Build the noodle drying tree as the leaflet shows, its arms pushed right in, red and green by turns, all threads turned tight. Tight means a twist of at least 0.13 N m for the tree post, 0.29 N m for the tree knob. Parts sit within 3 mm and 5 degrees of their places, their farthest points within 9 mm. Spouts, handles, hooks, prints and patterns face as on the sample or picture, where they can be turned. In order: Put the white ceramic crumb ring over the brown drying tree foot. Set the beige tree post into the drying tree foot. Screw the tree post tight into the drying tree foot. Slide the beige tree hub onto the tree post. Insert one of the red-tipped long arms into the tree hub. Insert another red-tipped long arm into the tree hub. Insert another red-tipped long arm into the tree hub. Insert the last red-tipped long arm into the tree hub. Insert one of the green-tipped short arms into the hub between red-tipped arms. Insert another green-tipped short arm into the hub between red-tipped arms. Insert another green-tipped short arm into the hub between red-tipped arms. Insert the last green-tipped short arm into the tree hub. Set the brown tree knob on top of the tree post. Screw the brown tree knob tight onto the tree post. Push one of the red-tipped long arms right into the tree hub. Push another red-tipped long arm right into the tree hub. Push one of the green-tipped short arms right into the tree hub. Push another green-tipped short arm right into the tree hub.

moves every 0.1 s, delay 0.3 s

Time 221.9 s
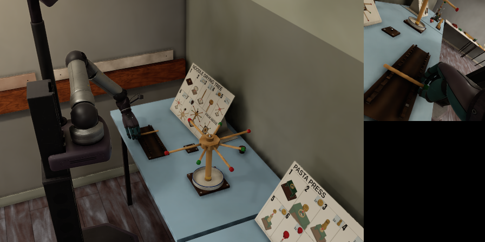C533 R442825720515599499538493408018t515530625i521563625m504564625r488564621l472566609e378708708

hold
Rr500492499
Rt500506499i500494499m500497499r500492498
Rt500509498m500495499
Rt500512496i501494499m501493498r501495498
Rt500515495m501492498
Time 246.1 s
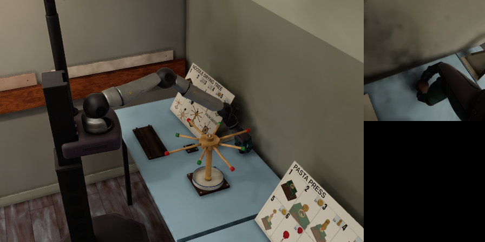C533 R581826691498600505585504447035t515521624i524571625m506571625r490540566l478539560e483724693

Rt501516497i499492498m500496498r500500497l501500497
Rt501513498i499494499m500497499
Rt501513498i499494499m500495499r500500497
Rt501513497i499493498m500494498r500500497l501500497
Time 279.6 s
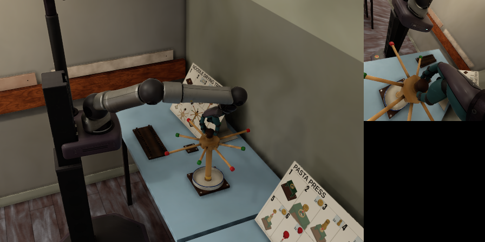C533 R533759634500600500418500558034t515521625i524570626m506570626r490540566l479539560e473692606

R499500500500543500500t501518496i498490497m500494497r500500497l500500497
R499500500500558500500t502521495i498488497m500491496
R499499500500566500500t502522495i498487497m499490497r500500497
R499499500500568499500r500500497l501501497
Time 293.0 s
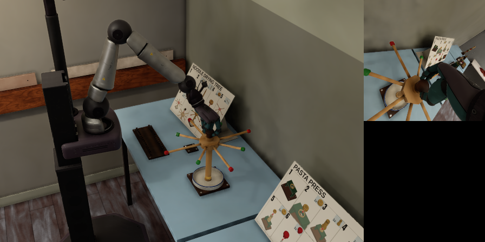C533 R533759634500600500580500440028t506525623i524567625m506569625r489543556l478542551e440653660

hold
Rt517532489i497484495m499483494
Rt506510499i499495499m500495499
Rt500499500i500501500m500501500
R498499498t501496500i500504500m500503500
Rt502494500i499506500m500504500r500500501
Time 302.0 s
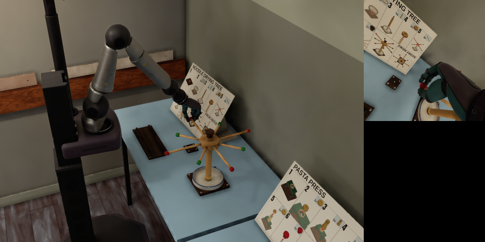C533 R514773681500600499591500542014t516530624i525560625m506559625r490543556l478542551e440652644

Ri499507500r500499504l501499506
Rr500500503l501499503
Rm500499500r500500502l500500502
Rt500501500r500500502l500500502
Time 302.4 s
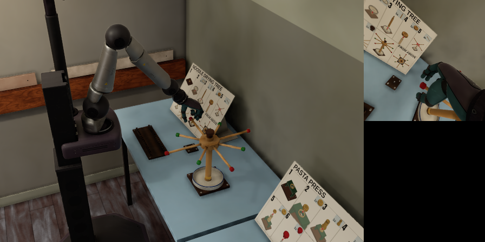C533 R514773681500600499591500542043t515518624i524576625m506576625r490540561l479539555e440652644

Rr500500502
R499493499r500500502
R499482499r500500502l500500502
R504473497500503500500r500500502
R513471494500509500500
R522476491501515500500
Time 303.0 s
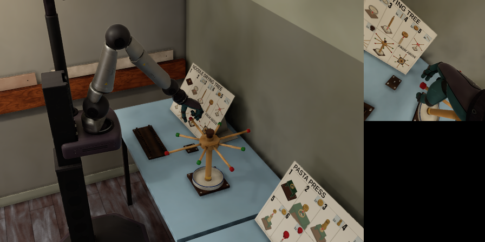C533 R514773681500600499591500543042t515518624i524576625m506575625r490540564l479539558e439652644

R529485488501520500500
R532493486500522500500
R533497485500523500500
R534497485499523499500
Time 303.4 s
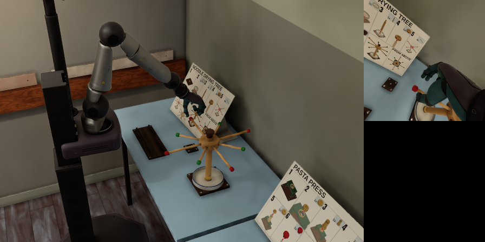C533 R518763680500600500595500532042t515518624i524576625m506575625r490540566l478539560e433650649

R534497485499523499500
R534497485499523499500
R533498485500523499500
R533498485500523499500
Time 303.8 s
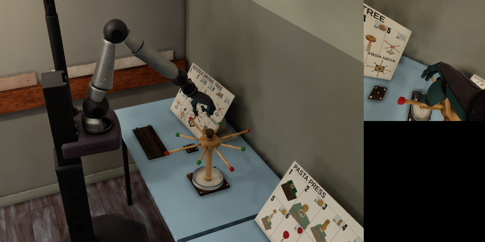C533 R528762675499600500600501509042t515518624i524576625m506575625r490540566l478539560e436652658

R533498486500523499500
R533498486500523500500
R533498486500523500500e524522524
R533498485500523500500e526524521
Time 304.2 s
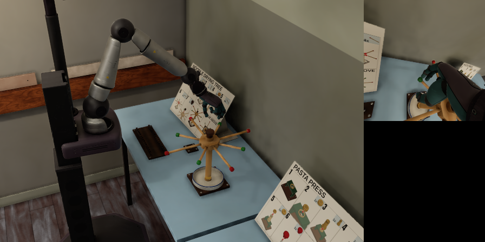C533 R542762670500600500598500479042t515518624i524576625m506575625r490540566l478539560e444658672

R533498485500523499500e528526520
R533499484500523499500e529528518
R533499485500523500500e531530515
R533501485499523500500e533533512
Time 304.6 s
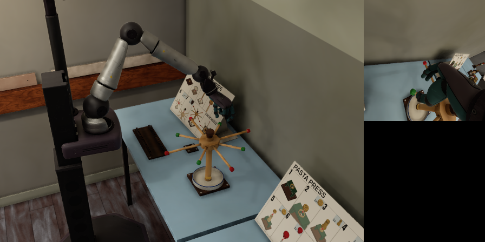C533 R552761666500600500590500456042t515518624i524576625m506575625r490540566l478539560e450664678

R533502486500524500500e534536509
R532504486500523500500
R532505487500523499500
R529510488500521500500
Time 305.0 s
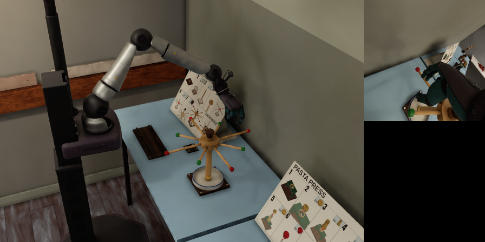C533 R565761661500600500572500431042t515518624i524576625m506575625r490540566l478539560e463676685

R525518490500519500500
R518524493500514500500
R509527495
R503522497
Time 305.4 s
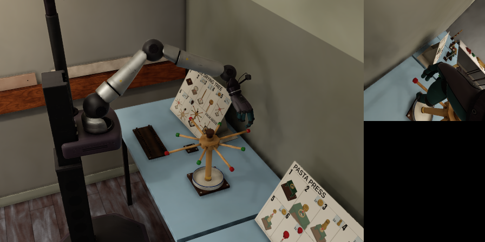C533 R575763657500600500553500415042t515518624i524576625m506575625r490540566l478539560e472687685

hold
hold
hold
hold
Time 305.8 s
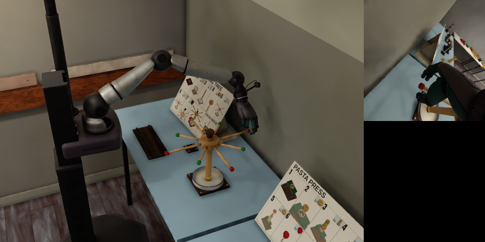C533 R580772655500600500542500409042t515518624i524576625m506575625r490540566l478539560e479698684

Rt500504500i500495500m501495500
hold
Rt500504500i500495500m500495500
Rt499504500i500495500m500495500
Ri500495500m500495500
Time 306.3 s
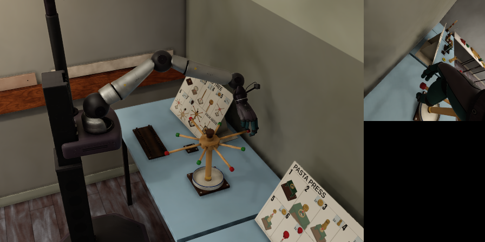C533 R580773655500600500543500410041t515519624i524575625m506575625r490540566l478539560e479698684

Rt500503500i500495500m500495500
Rt500504500i500495500m500495500
Rt500504500i500495500m500495500
Rt500504500i500495500m500495500
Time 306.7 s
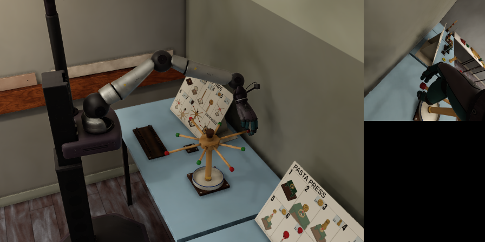C533 R580773655500600500543500410029t515524624i524568625m506568625r490540566l478539560e479698684

Rt500504500i500495500m500495500
Rt500504500i500495500m500495500
Rt500504500i500495500m500495500
Rt500499500i500494500m500500499
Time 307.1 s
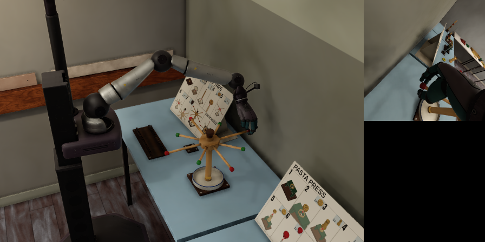C533 R580773655500600500543500410018t515528624i524561625m506561625r490540566l478539560e479698684

Rt500506498i499497499m500496498
Rt501517495i498493497m499492496r500500498l501500498
Rt502523493i498492496m499490496r500500497
Rt502521493l501500497
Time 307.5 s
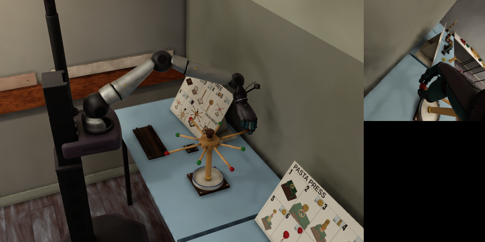C533 R580773655500600500543500410014t515529625i524557626m507559626r490540566l478539560e479698684

Ri498491496m500489495r500500497l501500497
Rr500500497
Rl500500498
Rr500500497l500500498
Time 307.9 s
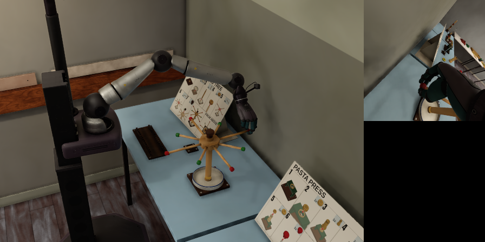C533 R580773655500600500543500410011t515532624i524557625m506559625r490540563l479539557e479698684

hold
Rr500501497l500501498
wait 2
R500499497r499501498l500501498
R501499494
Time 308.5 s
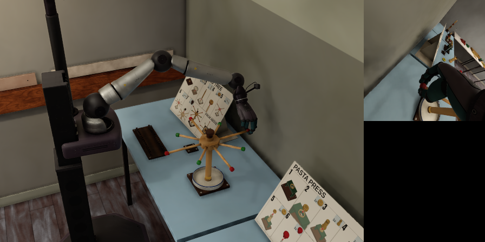C533 R580773655500600500543500410011t515532624i524557625m507559625r491540558l479540553e479698684

R502499492
R502499492r500502499l500501499
hold
hold
R499499499
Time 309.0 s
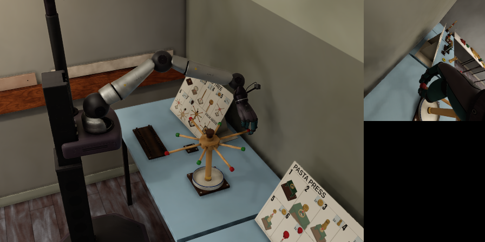C533 R580773654500600500543500410011t515532624i524557625m507558625r490541556l478541551e480698683

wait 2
Rt500510498i499495499m499494498
Rt499500500i500499500m500499500
R499499499t500498500i500502500m500502500
Rt500496500i500504500m500504500
Rt500491499i501513499m500513499r500499502l500499501
Rt500485499i500519499m500518499r500497503l501497503
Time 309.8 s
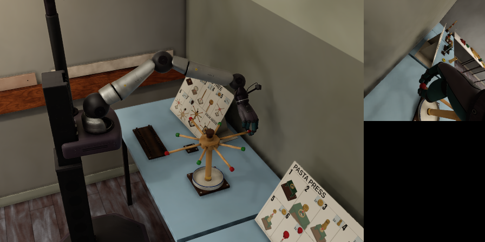C533 R581772653500600500543500410013t516530625i524557626m507559626r490543556l478542551e480698682

Rt500491500i500514500m500513500r500498506l500499504
Rm499506500r500499504l500499503
Rr500500503l500500506
Ri500499500m499499500r500500502
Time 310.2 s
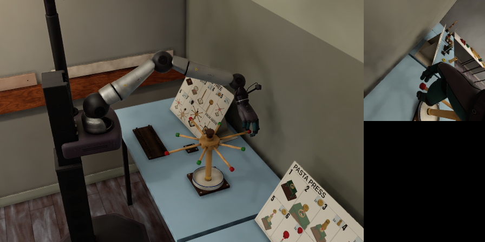C533 R581772653500600500543500410039t516519624i524572625m507573625r490541558l478540553e480698682

Rt499501500m500499500r500500502
Rr500500502
R499493499r500500502
R499481499r500500502
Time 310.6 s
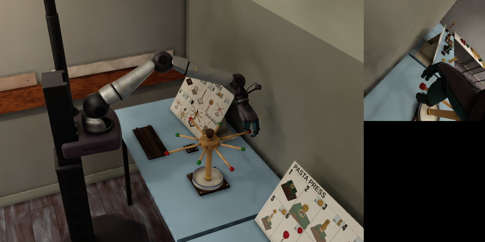C533 R581772653500600500543500410043t515518624i524575625m506576625r490541563l478539559e480698682

R498472494500504500500r500500502
R496471485500510500500r500500502
R493477475500516500500
R492487468500520500500
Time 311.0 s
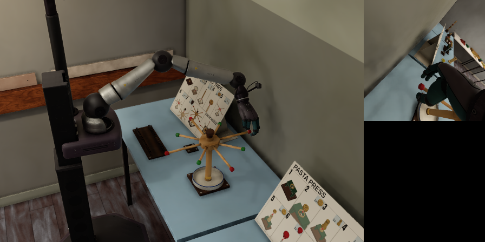C533 R581769653500600500543500410042t515518624i524575625m506575625r490540565l478540559e480697682

R490494464500523500500
R489498462500524500500
R487499460500524500500
R486500461500523500500
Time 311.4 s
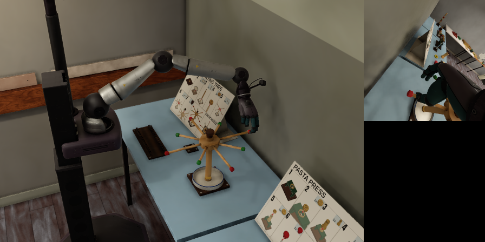C533 R578762644500600500522500402042t515518624i524575625m506575625r490540566l478540559e482697678

R485502464500523500500
R484503466500524500500
R484508470500523500500
R486515474500521500500
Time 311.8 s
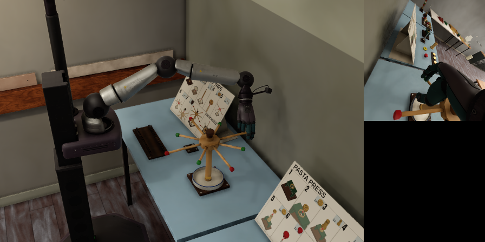C533 R574762631500600500494500400042t515518624i524575625m506575625r490540566l478540559e486700671

R489523482500515500500
R493527489500509500500
R497523496
hold
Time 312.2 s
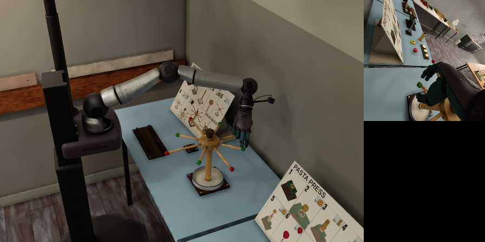C533 R570767621500600500469500405042t515518624i524575625m506575625r490540566l478540559e489705666

hold
hold
hold
Rt500505500i500496500m500495500
